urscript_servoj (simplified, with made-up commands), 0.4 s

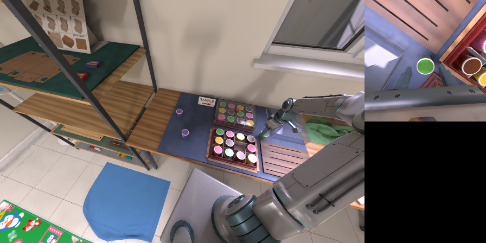R joints 31 43 31 99 -29 46 -40, 584 -83 86, 0 0 -100, -80 60 0, 62. Torso joints 501. Base. Camera -13 186 724, 52 29 -81, 48 -88 0
servoj([0.5460, 0.7505, 0.5424, 1.7293, -0.5118, 0.8040, -0.6934])
rq_move(112)
set_torso([0.501])
set_base([0.000, 0.000, 0.0000])

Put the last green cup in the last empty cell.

servoj([0.5282, 0.7867, 0.5172, 1.7350, -0.5339, 0.7607, -0.6770])
set_base([0.000, 0.000, -0.0001])
